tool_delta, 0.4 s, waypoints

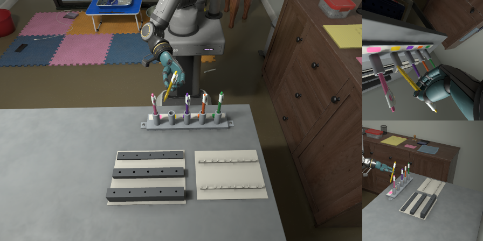R -39 463 498, -15 0 -99, 91 39 -13, 6, tips 13 29 105, 20 48 105, 5 47 105. Base. Camera 602, -1 79 62, 100 2 0

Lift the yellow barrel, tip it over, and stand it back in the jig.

R488500531499499546494t499506498i499497499m499496498
